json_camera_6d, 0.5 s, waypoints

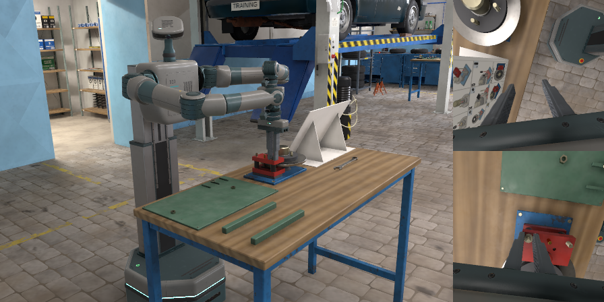R 200 26 1842, 3 96 27, -74 -16 65, 18. L 226 -159 2178, 3 96 26, -95 -5 31, 60. Base. Camera 621, -3 -96 -27
{"right": {"position": [0.200, 0.026, 1.842], "rotation": [-0.672, 0.218, -0.708, -0.740, -0.160, 0.653], "gripper": 0.018}, "left": {"position": [0.226, -0.159, 2.178], "rotation": [-0.313, 0.261, -0.913, -0.949, -0.052, 0.310], "gripper": 0.060}, "base": [0.000, 0.000, 0.000]}

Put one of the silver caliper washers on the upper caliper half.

{"right": {"position": [0.200, 0.028, 1.843], "rotation": [-0.672, 0.219, -0.708, -0.740, -0.154, 0.655], "gripper": 0.032}, "left": {"position": [0.226, -0.159, 2.178], "rotation": [-0.315, 0.260, -0.913, -0.948, -0.047, 0.314], "gripper": 0.060}, "base": [0.000, 0.000, 0.000]}
